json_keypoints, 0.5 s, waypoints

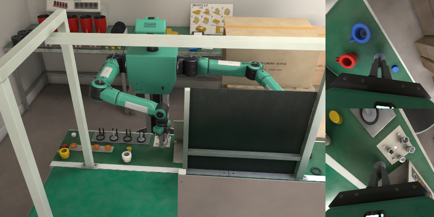R 544 109 79, 1 0 -100, -87 50 -1, 11. L 445 803 76, 0 0 -100, -72 70 0, 10. Base. Camera 1988 273 1293, -82 -9 -56, -10 100 -2
{"right": {"points": [542.9, 109.2, 198.5, 557.3, 101.5, 78.7, 530.8, 116.6, 78.4]}, "left": {"points": [445.6, 802.7, 195.8, 434.6, 813.3, 75.8, 456.4, 792.0, 75.8]}, "base": [0.0, 0.0, 0.000]}

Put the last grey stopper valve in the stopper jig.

{"right": {"points": [524.5, 12.3, 249.7, 532.6, 4.6, 129.8, 517.7, 18.5, 129.6]}, "left": {"points": [435.2, 681.6, 232.2, 428.7, 688.9, 112.2, 442.4, 673.7, 112.3]}}
